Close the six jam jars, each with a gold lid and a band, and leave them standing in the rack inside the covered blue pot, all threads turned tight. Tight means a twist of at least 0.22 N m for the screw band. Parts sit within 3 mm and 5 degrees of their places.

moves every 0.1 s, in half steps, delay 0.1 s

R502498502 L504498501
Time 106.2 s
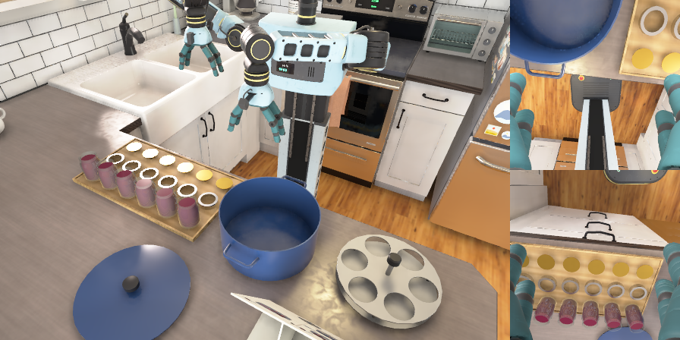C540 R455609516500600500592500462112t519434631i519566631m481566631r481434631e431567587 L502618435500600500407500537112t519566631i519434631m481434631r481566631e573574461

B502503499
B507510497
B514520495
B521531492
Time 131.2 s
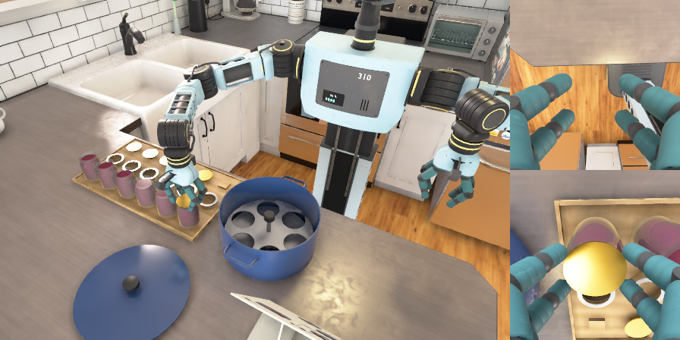C540 R453663414500600500413500550049t519467631i519532631m481533631r481468631e459610491 L611634392500600500414500551038t518527631i519473631m481473631r481527631e682595415

Ri500505500r500495500
hold
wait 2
R501484504
R503472506
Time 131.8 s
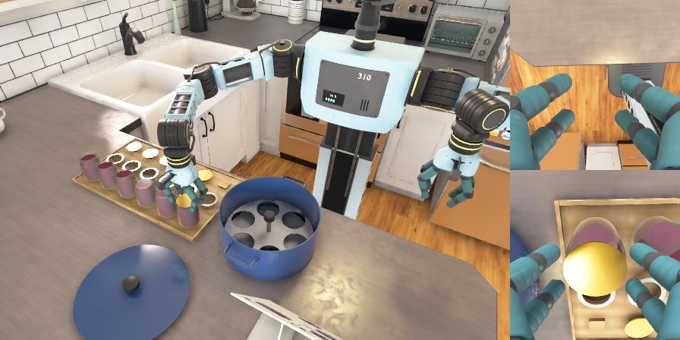C540 R453663414500600500413500550058t519463631i519537631m481537631r481463631e459610491 L611634392500600500414500551038t518527631i519473631m481473631r481527631e682595415

R512466525
R525470547
R539482573
R550498590
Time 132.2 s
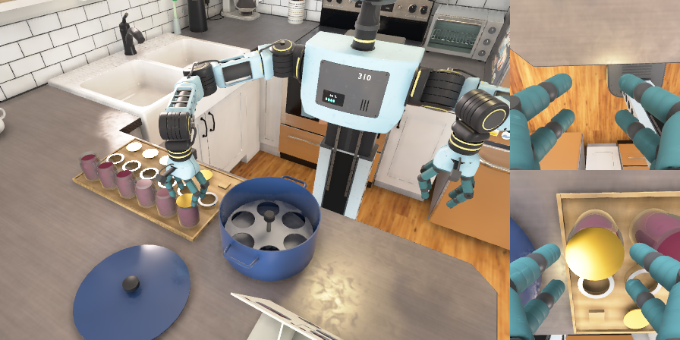C540 R454659417500600500413500550058t519463631i519537631m481537631r481463631e457609494 L611634392500600500414500552038t518527631i519473631m481473631r481527631e682595415

R548524590 L501498504500500500500
R542546577
R530554552
R519550533 L500500500
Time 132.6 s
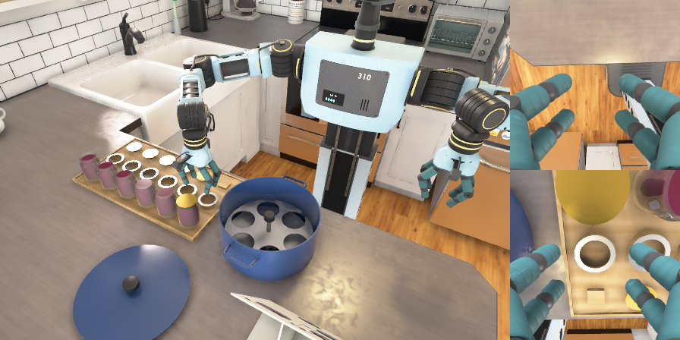C540 R461661431499600499413500550058t519463631i519537631m481537631r481463631e455609507 L611634392500600500414500551038t518527631i519473631m481473631r481527631e682595415

R511532519
R505516509
hold
hold
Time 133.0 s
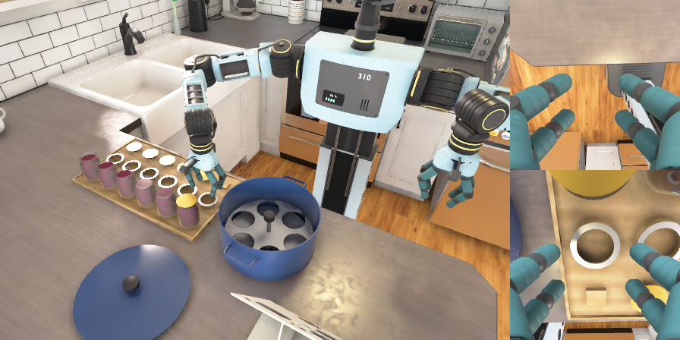C540 R464668435500600500413500550058t519463631i519537631m481537631r481463631e455610511 L611634392500600500414500552038t518527631i519473631m481473631r481527631e682595415

hold
hold
R500516502500502500500
R500536502
R500558502
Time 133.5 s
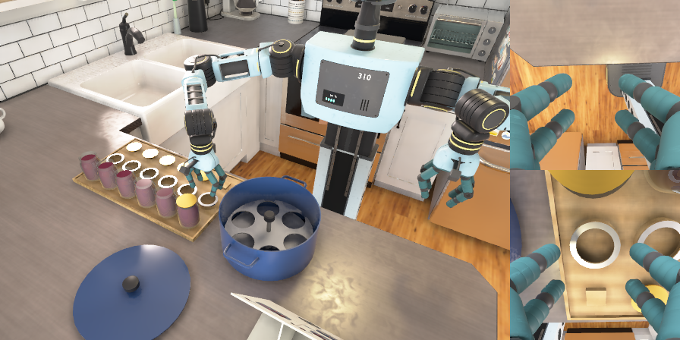C540 R464669435500600500414500551058t519463631i519537631m481537631r481463631e455611511 L611634392500600500414500552038t518527631i519473631m481473631r481527631e682595415

R500570502
R502566502
R500552502
R502532502
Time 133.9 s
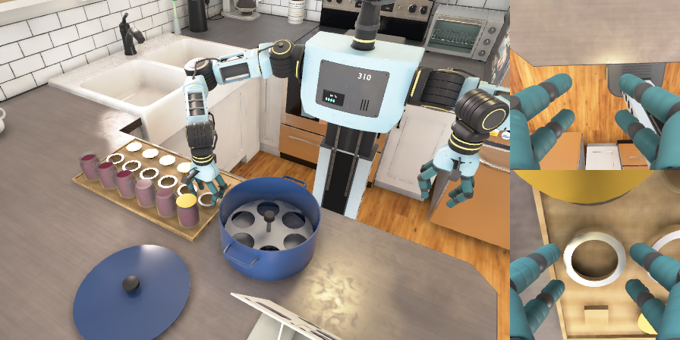C540 R464680435500600500414500551058t519463631i519537631m481537631r481463631e456614510 L611634392500600500414500552038t518527631i519473631m481473631r481527631e682595415

hold
hold
R500500502t500505500i500495500m500495500r500505500
hold
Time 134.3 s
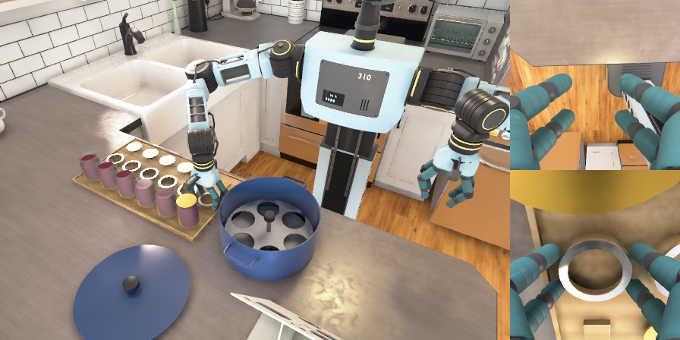C540 R464683435500600500414500551058t519463631i519537631m481537631r481463631e456615510 L611634392500600500414500552038t518527631i519473631m481473631r481527631e682595415

Rt500505500
Rt500501500i500499500m500499500r500501500
Rt500506499i500490498m500490498r500510498
Rt500512498i500481496m500480496r500519496
Rt500516496i500475493m500474493r500525493
Ri500476494m500476494r500524494
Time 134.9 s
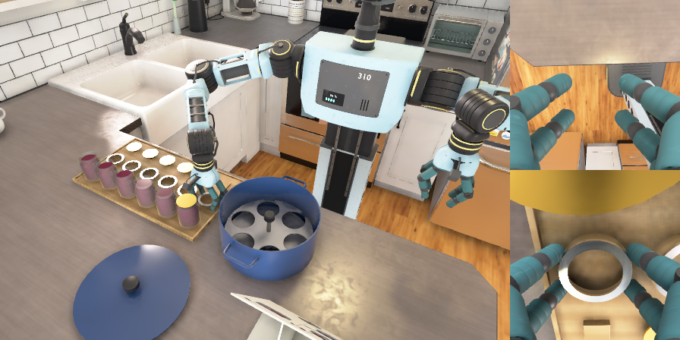C540 R464683435500600500414500551049t519468631i519533631m481533631r481467631e456615510 L611634392500600500414500552038t518527631i519473631m481473631r481527631e682595415

hold
hold
R500482502
R500460502500498500500
